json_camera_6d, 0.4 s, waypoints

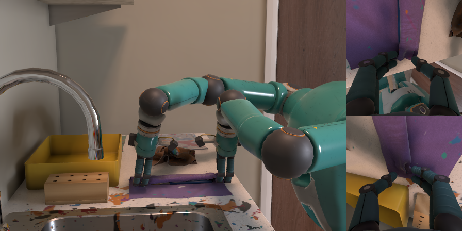R -92 167 1180, -19 86 48, 8 50 -86, 30, tips 0 -24 146, 12 23 147, -12 23 147. L 135 159 1203, -5 80 59, -6 -60 80, 30, tips 0 24 146, 12 -23 147, -12 -23 147. Base. Camera 412, -1 -98 -18
{"right": {"position": [-0.092, 0.167, 1.180], "rotation": [0.979, 0.122, 0.162, 0.080, 0.503, -0.861], "gripper": 0.030, "thumb": [0.000, -0.024, 0.146], "index": [0.012, 0.023, 0.147], "middle": [-0.012, 0.023, 0.147]}, "left": {"position": [0.135, 0.159, 1.203], "rotation": [-0.997, 0.000, -0.078, -0.063, -0.596, 0.800], "gripper": 0.030, "thumb": [0.000, 0.024, 0.146], "index": [0.012, -0.023, 0.147], "middle": [-0.012, -0.023, 0.147]}, "base": [0.000, 0.000, 0.000]}

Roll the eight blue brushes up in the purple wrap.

{"right": {"position": [-0.092, 0.158, 1.176], "rotation": [0.979, 0.122, 0.162, 0.080, 0.503, -0.861], "gripper": 0.040, "thumb": [0.000, -0.029, 0.146], "index": [0.012, 0.028, 0.147], "middle": [-0.012, 0.028, 0.147]}, "left": {"position": [0.135, 0.149, 1.197], "rotation": [-0.997, 0.000, -0.078, -0.063, -0.596, 0.800], "gripper": 0.040, "thumb": [0.000, 0.029, 0.146], "index": [0.012, -0.028, 0.147], "middle": [-0.012, -0.028, 0.147]}, "base": [0.000, 0.000, 0.000]}
